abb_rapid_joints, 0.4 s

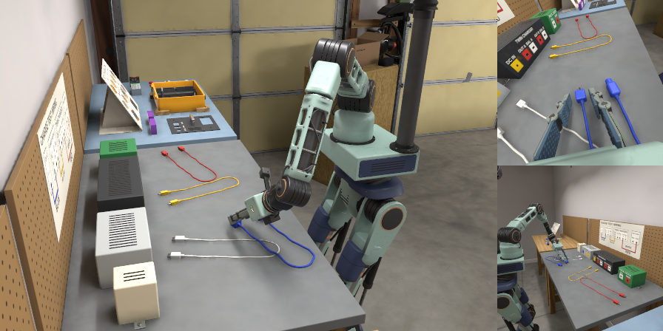R joints -50 56 -4 93 -46 68 -31, 463 176 907, 26 -74 -62, -94 -34 1, 42. Torso joints 416. Base. Camera 765 1316 1590, -25 -88 -40, -96 27 0
MoveAbsJ [-49.5,56.1,-3.6,93.3,-45.5,68.1,-31.1], vmax, fine, tool0;
g_MoveTo 41.9;
Set_torso [415.9];
Set_base [0.0,0.0,0.0];

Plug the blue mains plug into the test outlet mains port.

MoveAbsJ [-48.8,57.8,-4.2,93.7,-46.5,65.8,-30.0], vmax, fine, tool0;
Set_base [-0.2,-0.1,0.0];
